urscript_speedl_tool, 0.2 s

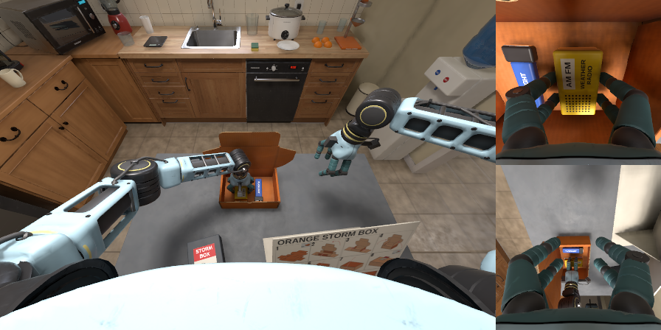R 250 450 290, -11 99 1, 0 0 -100, 49, tips 19 -33 130, 19 32 131, -19 32 131, -19 -32 131. L -32 706 325, 0 100 0, -100 0 0, 54, tips 19 35 131, 19 -36 131, -19 -36 131, -19 35 131. Base. Head 0 57. Camera 741, 0 84 54, 100 0 0

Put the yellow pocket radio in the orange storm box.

speedl(in_tool([0.000, 0.000, 0.000, 0.00, 0.00, 0.00]), a=5) # right
rq_move(143) # right
set_thumb([0.000, 0.000, 0.000]) # right
set_index([0.000, 0.000, 0.000]) # right
set_middle([0.000, 0.000, 0.000]) # right
set_ring([0.000, 0.000, 0.000]) # right
speedl(in_tool([0.000, -0.001, 0.002, 0.00, 0.00, 0.00]), a=5) # left
rq_move(118) # left
set_thumb([0.000, 0.026, 0.000]) # left
set_index([0.000, -0.030, 0.000]) # left
set_middle([0.000, -0.030, 0.000]) # left
set_ring([0.000, 0.029, 0.000]) # left
set_base([0.000, 0.000, 0.00])
set_head([0.00, 0.00])
